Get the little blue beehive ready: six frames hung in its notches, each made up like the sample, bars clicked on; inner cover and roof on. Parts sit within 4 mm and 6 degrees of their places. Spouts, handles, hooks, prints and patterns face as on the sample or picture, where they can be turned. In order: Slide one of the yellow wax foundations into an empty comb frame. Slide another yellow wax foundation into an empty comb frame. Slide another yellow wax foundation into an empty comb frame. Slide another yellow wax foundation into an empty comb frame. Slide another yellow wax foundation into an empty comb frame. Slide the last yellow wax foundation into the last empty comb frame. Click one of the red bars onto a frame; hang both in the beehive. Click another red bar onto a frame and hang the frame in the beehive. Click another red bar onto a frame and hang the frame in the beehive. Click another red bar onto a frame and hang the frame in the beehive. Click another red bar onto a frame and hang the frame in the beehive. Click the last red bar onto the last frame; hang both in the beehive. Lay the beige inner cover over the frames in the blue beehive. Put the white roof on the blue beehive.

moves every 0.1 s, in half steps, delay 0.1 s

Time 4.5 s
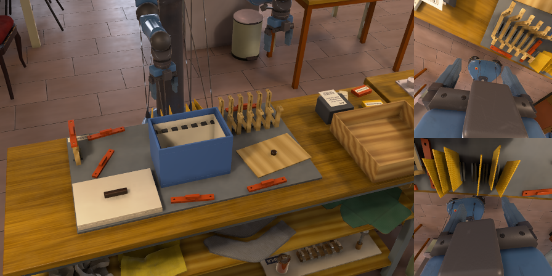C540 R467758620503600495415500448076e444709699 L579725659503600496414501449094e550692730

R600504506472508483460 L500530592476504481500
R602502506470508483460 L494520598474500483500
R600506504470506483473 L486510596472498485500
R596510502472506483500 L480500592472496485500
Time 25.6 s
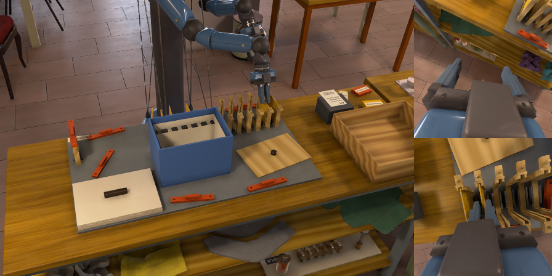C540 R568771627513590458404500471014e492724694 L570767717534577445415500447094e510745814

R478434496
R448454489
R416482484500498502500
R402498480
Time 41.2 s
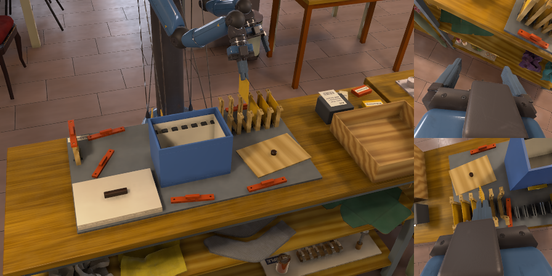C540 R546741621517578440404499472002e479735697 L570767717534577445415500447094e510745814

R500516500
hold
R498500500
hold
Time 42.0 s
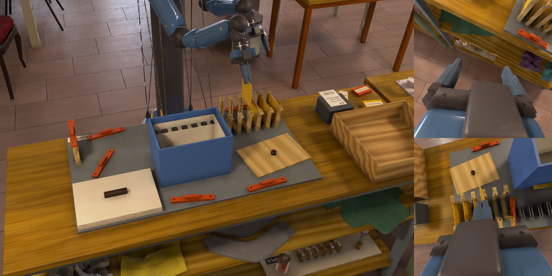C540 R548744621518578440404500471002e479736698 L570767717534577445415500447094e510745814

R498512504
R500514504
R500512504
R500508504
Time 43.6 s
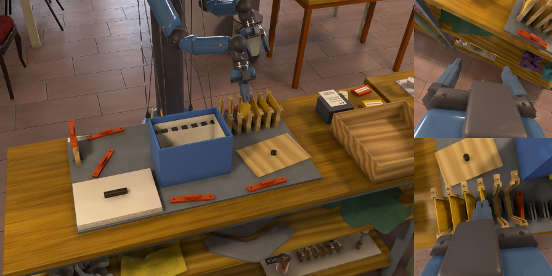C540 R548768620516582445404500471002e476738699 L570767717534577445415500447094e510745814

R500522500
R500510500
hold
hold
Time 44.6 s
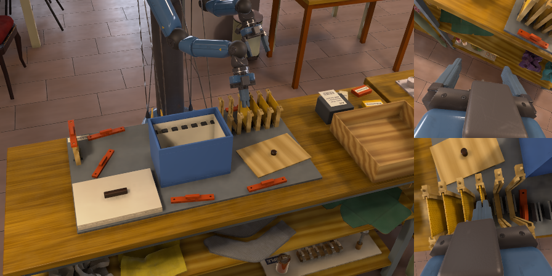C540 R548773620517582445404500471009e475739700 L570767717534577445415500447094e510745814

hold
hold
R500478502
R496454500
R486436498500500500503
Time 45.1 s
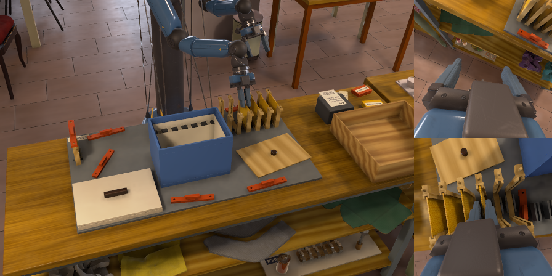C540 R548771620516582445404500471014e475738699 L570767717534577445415500447094e510745814

R468434493
R438458485504500502500
R410486478506502502500
R399500476506504502503
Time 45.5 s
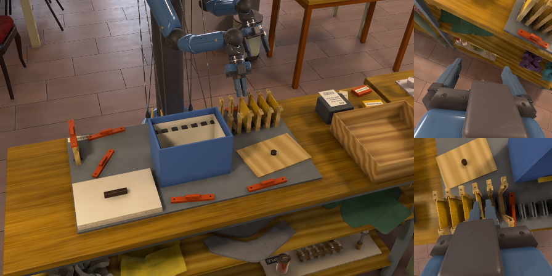C540 R540759619516583446404500471014e473739698 L571767717534577445415500447094e510745814

R397502476
R399502476504502502500
R398502478506502502500
R399502476506504502500
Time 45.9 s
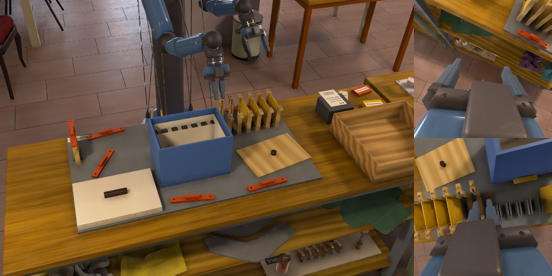C540 R518759613514585449404500473017e462743698 L570767717534577445415500447094e510745814

R399502476506504502500
R399502476506502502500
R399502476506502502500
R399500476506502502500
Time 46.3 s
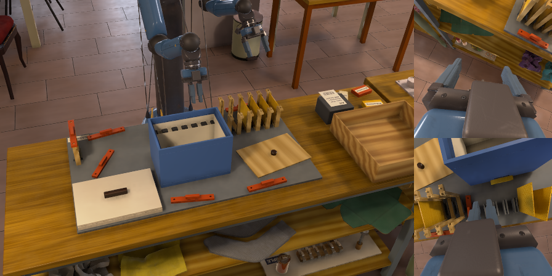C540 R495759608513587453403500474017e453745698 L570767717534577445415500447094e510745814

R398502478506502502500
R400506478504504502500
R408510480504504502500
R438524487
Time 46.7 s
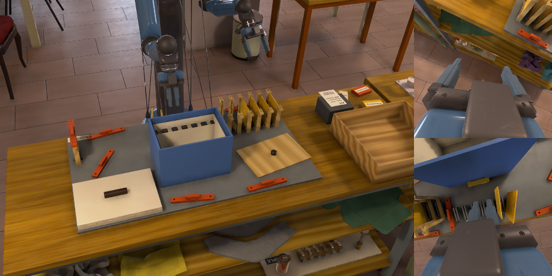C540 R473760603511589456403500476017e446746696 L570767717534577445415500447094e510745814

R472536493
R492524498
R500508500
hold
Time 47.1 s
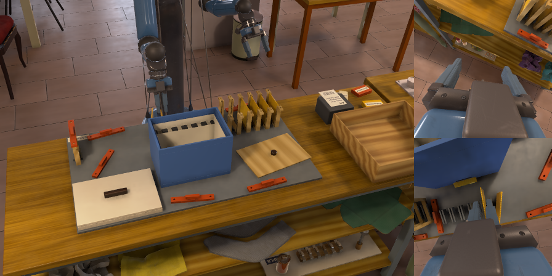C540 R464766601510590457403500477017e443746697 L570767717534577445415500447094e510745814

hold
hold
R502518500502500500500
R504538500502498500500
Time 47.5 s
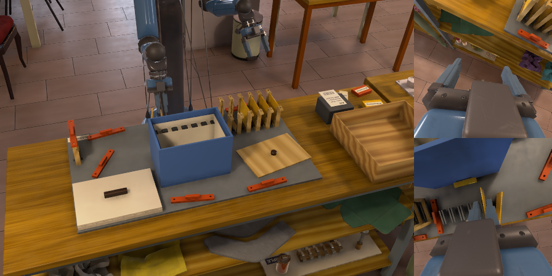C540 R464766601510590457403500477017e443747697 L570767717534577445415500447094e510745814

R502544502
R500538502500500500497
R500522500
R500508500
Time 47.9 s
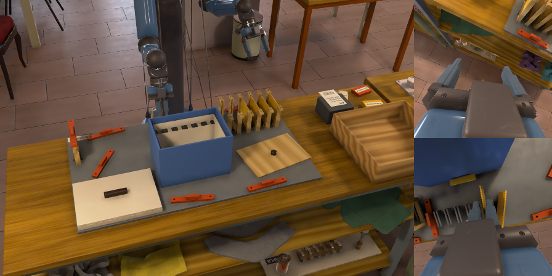C540 R464775601510590458403500476017e443747700 L570767717534577445415500447094e510745814

hold
R500500500500500500497
hold
R500500500500500500497
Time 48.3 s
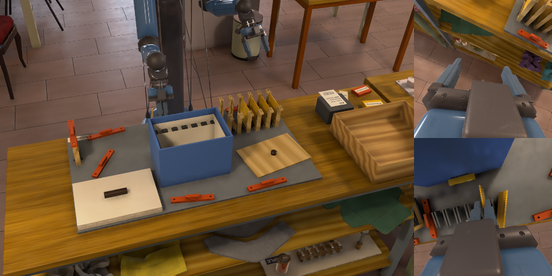C540 R464776601510590458403500476011e442747700 L570767717534577445415500447094e510745814

hold
R500500500500500500497
hold
hold
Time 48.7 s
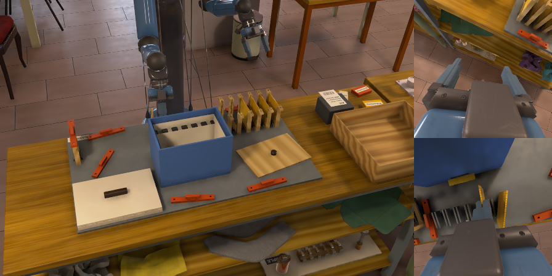C540 R464776601510590458403500476002e443747700 L570767717534577445415500447094e510745814

R500478500
R502454502
R512436504
R526428507
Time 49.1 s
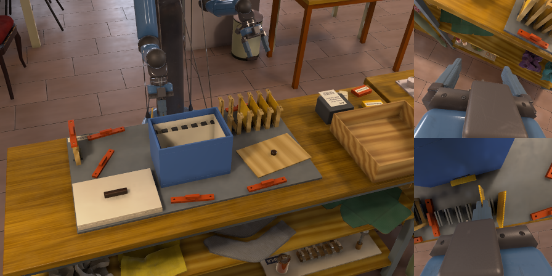C540 R465771601510590458403500476002e443747699 L570767717534577445415500447094e510745814

R554440515500498500500
R581460524
R593470528498498498500
R595468526
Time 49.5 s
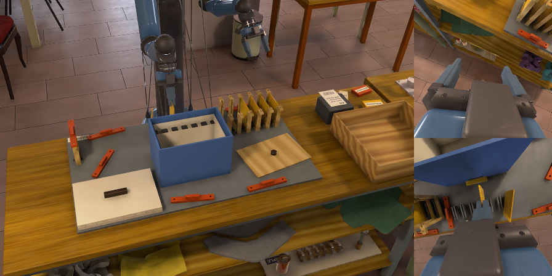C540 R476759604511590458403500476002e448745695 L570767717534577445415500447094e510745814

R592462522498498500500
R590458520496498500500
R590454516496496498500
R588452516496496500500
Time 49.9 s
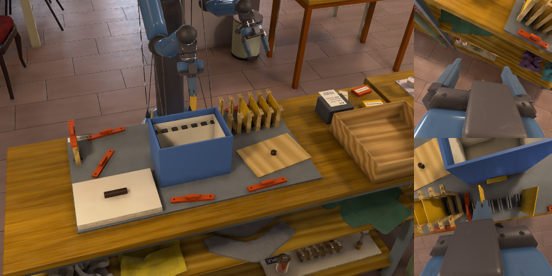C540 R497750610512589456403500474002e457743693 L570767717534577445415500447094e510745814

R592458516494496500500
R594468520
R596476522498498498500
R595484524498498498500
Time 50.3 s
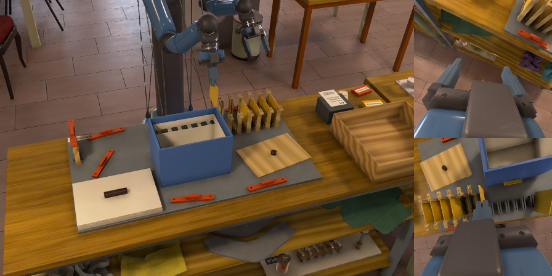C540 R517741613513587453404499472002e468738690 L570767717534577445415500447094e510745814

R584500522498498498500
R568516518498498498500
R538524511
R512522502
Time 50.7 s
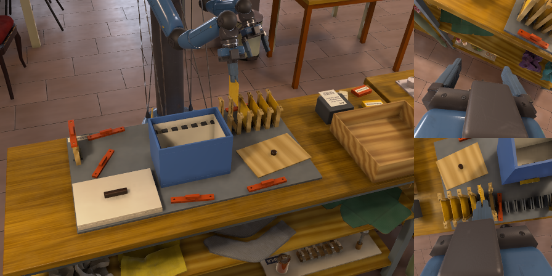C540 R536741618514587452404500471002e477734691 L570767717534577445415500447094e510745814

R498514500
hold
hold
hold
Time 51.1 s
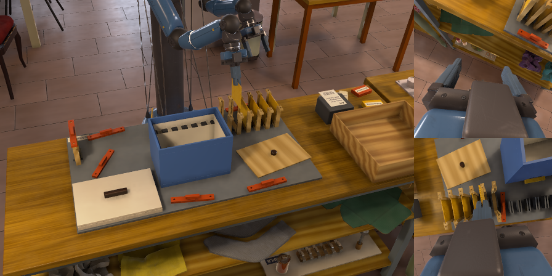C540 R537745618515587452404500471002e477734692 L570767717534577445415500447094e510745814

hold
R500500500
hold
hold
R500506502
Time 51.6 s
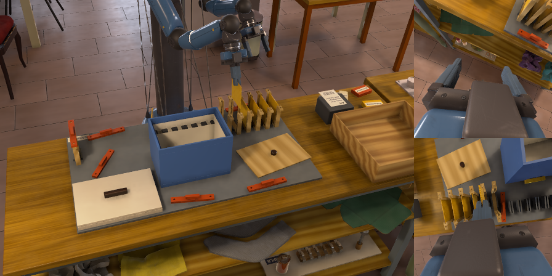C540 R537745618515587452404500471002e477735692 L570767717534577445415500447094e510745814

R502512502498502500500
R502514502
R500512502
R498508504
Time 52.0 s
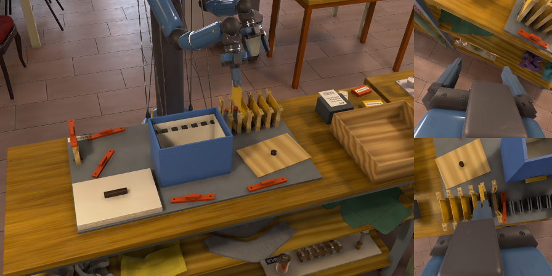C540 R537747619514586451404500472002e476735693 L570767717534577445415500447094e510745814

R498506504
R500506500506500502500
R502510494510500502500
R502516490510500502500
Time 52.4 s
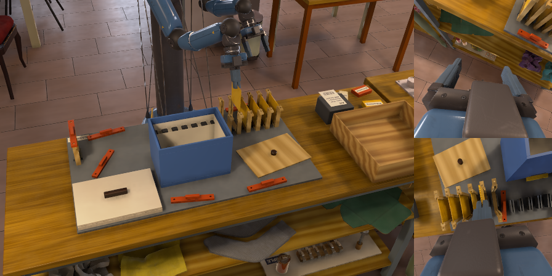C540 R537749619514588454404500471002e476735693 L570767717534577445415500447094e510745814

R502524492508500502500
R502534496
R500542500502500500500
R498552502
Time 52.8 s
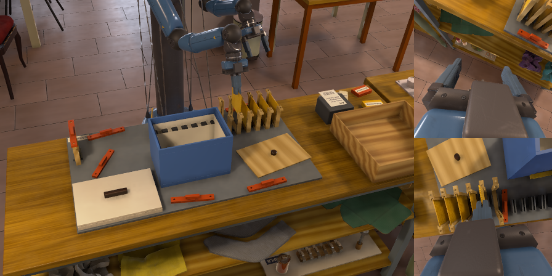C540 R538756617512590458404500471002e476734692 L570767717534577445415500447094e510745814

R500560500
R500560500
R500556500
R500540500
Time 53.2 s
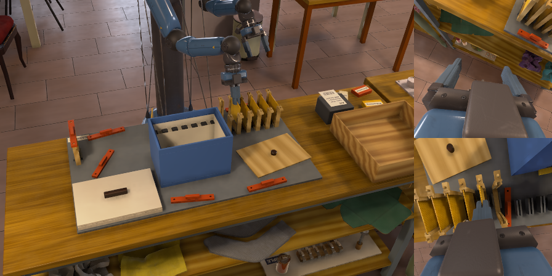C540 R537769618512590458404500472002e474737694 L570767717534577445415500447094e510745814

R500522500
R500510502
hold
hold
